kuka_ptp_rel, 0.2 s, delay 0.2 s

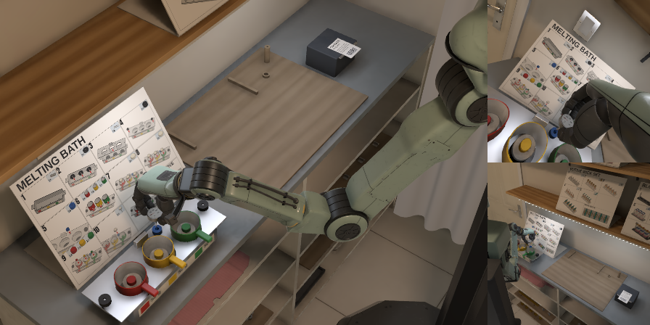R joints -11 28 98 -32 -90 37, 733 23 132, 14 -9 -99, 79 -59 16, 29, tips 20 31 149, 31 78 150, 9 79 150, -14 52 68. Torso joints 666. Base. Camera 479 1081 1422, 3 -69 -72, -100 -4 0

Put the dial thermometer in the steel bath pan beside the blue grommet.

PTP_REL {A1 0.02, A2 -0.62, A3 -0.70, A4 0.01, A5 1.12, A6 0.69}
GRIP(13.0)
